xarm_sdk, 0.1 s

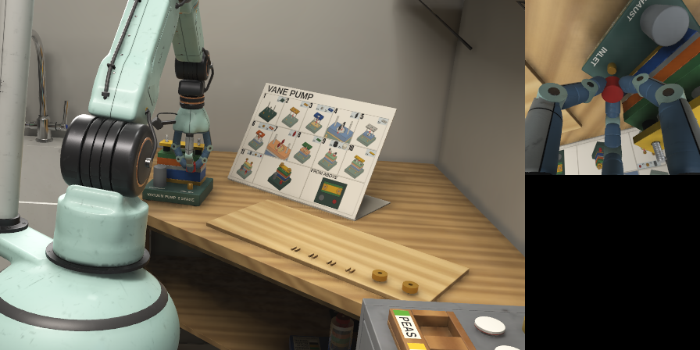R 438 268 99, 4 2 -100, 78 62 4, 16, tips 0 -16 146, 14 8 146, -14 8 146. Base. Camera -626 -762 558, 76 57 -31, 62 -78 7
arm.set_servo_cartesian([437.6, 267.6, 99.0, 177.6, 0.7, 128.3])
arm.set_gripper_position(96)
arm.move_thumb(0.0, -15.7, 145.6)
arm.move_index(14.0, 8.3, 145.7)
arm.move_middle(-13.8, 8.4, 145.6)
base.move(0.0, 0.0, 0.0)

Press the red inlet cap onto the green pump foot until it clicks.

arm.set_servo_cartesian([437.7, 267.6, 92.0, 177.6, 0.7, 128.3])
arm.set_gripper_position(77)
arm.move_thumb(0.0, 8.5, 130.7)
arm.move_index(-14.4, -11.0, 123.7)
arm.move_middle(14.3, -10.2, 123.6)
base.move(0.1, 0.0, 0.0)
